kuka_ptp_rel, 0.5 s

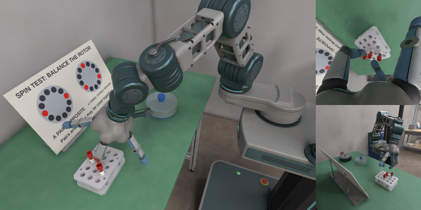R joints -1 -66 31 85 31 47 -58, 532 402 124, 41 6 -91, -16 99 0, 28, tips 0 -24 157, 124 0 138, 0 23 157, -124 0 138. Torso joints 588. Camera 218 687 610, 33 -68 -65, -91 -40 -4

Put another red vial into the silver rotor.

PTP_REL {A1 -5.44, A2 3.99, A3 4.59, A4 -5.71, A5 0.92, A6 0.75, A7 -0.35}
GRIP(27.9)
